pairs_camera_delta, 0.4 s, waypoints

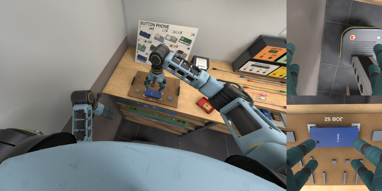R 68 -56 589, 0 50 86, -96 -24 14, 55, tips 18 -35 131, 19 36 132, -19 36 132, -19 -35 131. L -263 121 608, 0 51 86, 99 10 -6, 112, tips 19 66 131, 19 -66 131, -19 -66 131, -19 66 131. Base. Camera 1440, 0 -50 -86

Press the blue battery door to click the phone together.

R: position x=+0 y=-6 z=-10 rotation rx=+0.1 ry=+0.1 rz=-0.1 grip=-1 thumb thumb_x=+0 thumb_y=+0 thumb_z=+0 index index_x=+0 index_y=+0 index_z=+0 middle middle_x=+0 middle_y=+0 middle_z=+0 ring ring_x=+0 ring_y=+0 ring_z=+0 | L: position x=+0 y=-1 z=+0 | base forward=+0 left=+0 turn_left=+0.1
